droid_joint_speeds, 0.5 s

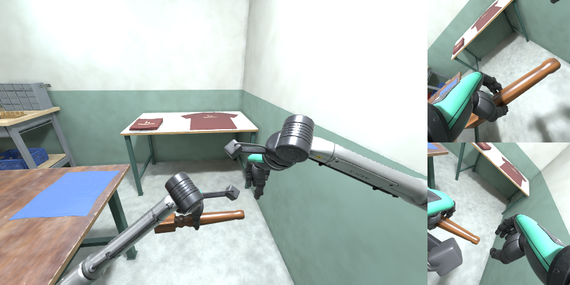R joints 77 54 -59 124 -124 92 -119, 473 -153 271, 0 0 -100, 100 0 0, 34, tips 15 22 124, 21 71 125, 4 71 125, -12 72 122, -28 74 109. L joints 48 18 -51 111 17 -100 55, 486 11 153, -1 0 -100, -100 -1 1, 29, tips 16 -22 124, 24 -66 125, 5 -67 125, -10 -43 56, -22 -42 51. Torso joints 284. Base. Head -5 20. Camera 132 -9 572, 90 -8 -42, -9 -100 1

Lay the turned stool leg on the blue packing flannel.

[0.00, 0.01, 0.00, 0.00, 0.00, 0.00, 0.00, 0.65, 0.000, 0.000, 0.000, 0.000, 0.000, 0.000, 0.000, 0.000, 0.000, 0.000, 0.000, 0.000, 0.000, 0.000, 0.000, 0.00, 0.00, 0.00, 0.00, 0.00, 0.00, 0.00, 0.85, 0.000, 0.000, 0.000, 0.000, 0.000, 0.000, 0.000, 0.000, 0.000, 0.000, 0.000, 0.000, 0.000, 0.000, 0.000, 0.000, 0.123, -0.002, -0.001, 0.00, 0.00]
